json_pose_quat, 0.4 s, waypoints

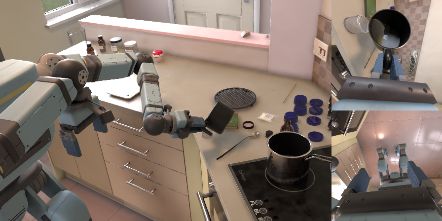R 432 22 343, 0 0 -100, 0 -100 0, 94. L 521 472 113, 64 70 -32, 44 0 90, 19. Camera 994 -487 833, -46 72 -52, 87 47 -11
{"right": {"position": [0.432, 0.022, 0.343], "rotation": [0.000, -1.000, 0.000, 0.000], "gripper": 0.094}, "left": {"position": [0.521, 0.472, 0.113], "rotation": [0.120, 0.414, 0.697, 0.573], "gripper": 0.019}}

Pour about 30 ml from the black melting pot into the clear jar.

{"right": {"position": [0.432, 0.022, 0.342]}, "left": {"position": [0.518, 0.472, 0.113], "rotation": [0.131, 0.404, 0.693, 0.583], "gripper": 0.000}}
